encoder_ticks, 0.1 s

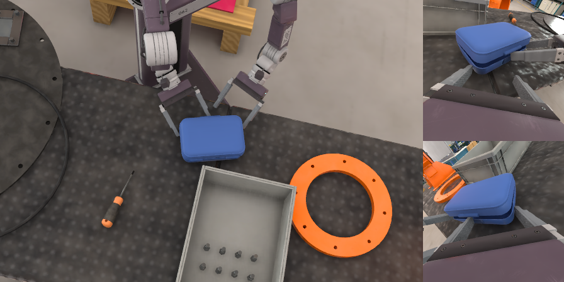R joints 23 83 134 158 94 0, 435 -243 40, 86 4 -51, -9 -97 -23, 110. L joints -15 77 95 118 52 7, 468 -108 30, 26 -79 -56, -95 -30 -1, 110. Torso joints 844. Camera 999 -709 1576, -28 29 -91, 55 83 9
2314,2990,3576,3842,3113,2048,110,1880,2925,3134,3391,2639,2130,110,844

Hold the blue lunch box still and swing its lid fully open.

2326,2969,3588,3809,3082,2070,110,1889,2935,3097,3315,2637,2176,110,844
